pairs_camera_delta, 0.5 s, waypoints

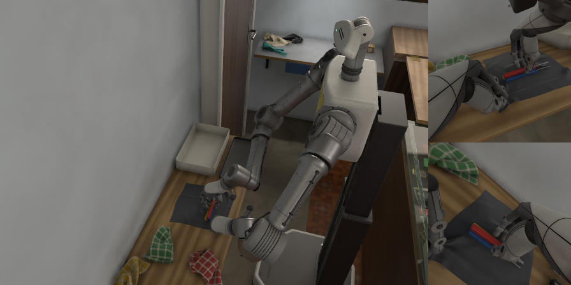R -12 283 1709, 0 75 66, -98 -14 15, 18, tips 16 33 134, 25 68 136, 6 68 135, -12 68 131. L 32 358 1629, 6 40 91, 96 23 -17, 0, tips 18 -46 133, 26 -56 136, 6 -54 135, -11 -55 131. Base. Camera 1371, 1 -75 -66

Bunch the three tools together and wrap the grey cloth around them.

R: position x=+2 y=-14 z=-12 grip=+1 thumb thumb_x=+0 thumb_y=+0 thumb_z=+0 index index_x=+0 index_y=+0 index_z=+0 middle middle_x=+0 middle_y=+0 middle_z=+0 ring ring_x=+0 ring_y=+0 ring_z=+0 | L: position x=+0 y=+0 z=+0 thumb thumb_x=+1 thumb_y=-3 thumb_z=-1 index index_x=-1 index_y=+2 index_z=-1 middle middle_x=+0 middle_y=+0 middle_z=+0 ring ring_x=+0 ring_y=+0 ring_z=+0 | base forward=+0 left=+0 turn_left=+0.0
